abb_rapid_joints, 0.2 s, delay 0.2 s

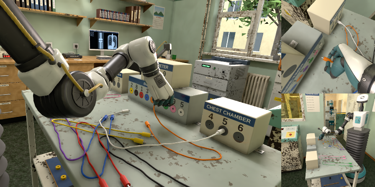R joints 24 18 86 -4 -94 122, 534 -428 881, 57 16 -80, -36 -83 -43, 0, tips 17 36 105, 18 57 107, 7 45 63, -10 43 56, -22 42 51. Torso joints 372. Base. Camera -164 -550 1109, 92 27 -27, 30 -95 8
MoveAbsJ [23.9,18.0,86.4,-4.1,-93.7,122.5], vmax, fine, tool0;
g_MoveTo 0.2;
Set_thumb [16.8,35.7,105.2];
Set_index [18.5,57.3,107.5];
Set_middle [6.6,44.6,62.9];
Set_ring [-9.9,43.0,55.8];
Set_little [-21.9,42.1,50.7];
Set_torso [372.4];
Set_base [0.0,0.0,0.0];

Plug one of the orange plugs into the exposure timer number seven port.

MoveAbsJ [23.9,18.1,86.3,-4.0,-93.6,122.5], vmax, fine, tool0;
g_MoveTo 0.0;
Set_thumb [20.8,56.6,91.3];
Set_index [23.5,35.6,91.2];
Set_middle [6.6,44.6,62.8];
Set_ring [-10.0,43.2,55.7];
Set_little [-21.3,41.7,51.0];
Set_base [51.1,81.6,-4.1];
